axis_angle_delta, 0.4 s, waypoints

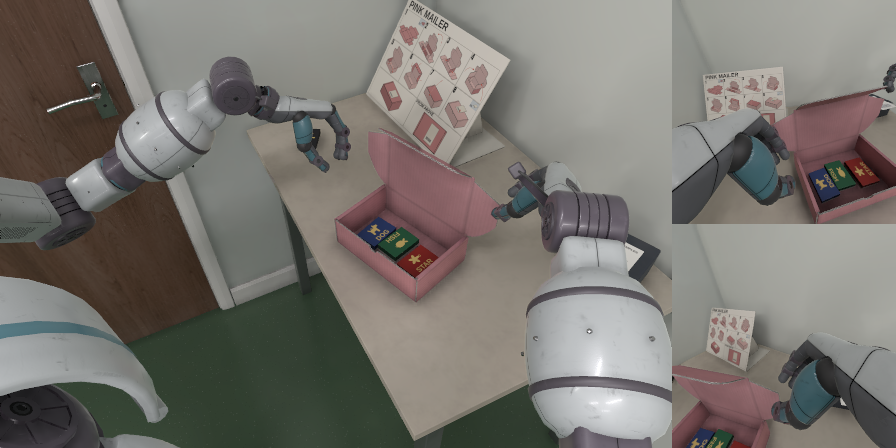R 782 -195 230, 7 62 -78, 100 -4 5, 34, tips 22 31 153, 30 85 155, 6 85 155. L 703 171 192, 2 -42 -91, -100 3 -4, 28, tips 22 -34 152, 29 -82 154, 6 -84 154. Base. Camera 150 -449 864, 45 52 -72, 70 -72 -7

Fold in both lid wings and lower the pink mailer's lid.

right position: 0.0 0.0 0.0; gripper: 3.4; thumb: 0.0 -0.1 0.0; index: 0.0 0.0 0.0; middle: 0.0 0.0 0.0
left position: 6.4 3.6 3.9; rotation: -1.00 0.00 -0.06 9.4; gripper: 3.5; thumb: -0.1 0.4 0.1; index: 0.0 -0.3 0.1; middle: 0.0 -0.1 0.0
